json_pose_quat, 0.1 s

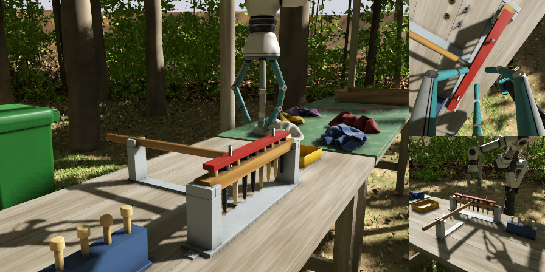R 256 -564 219, 0 0 -100, -62 79 0, 47, tips 0 -30 199, 26 15 199, -25 15 200. Base. Camera 636 206 369, -29 -93 -21, -95 30 -1
{"arm": {"position": [0.256, -0.564, 0.219], "rotation": [0.003, -0.326, 0.945, 0.000], "gripper": 0.047, "thumb": [0.000, -0.030, 0.199], "index": [0.026, 0.015, 0.199], "middle": [-0.025, 0.015, 0.200]}, "base": [0.000, 0.000, 0.000]}

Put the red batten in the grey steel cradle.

{"arm": {"position": [0.258, -0.562, 0.214], "index": [0.025, 0.015, 0.199]}}
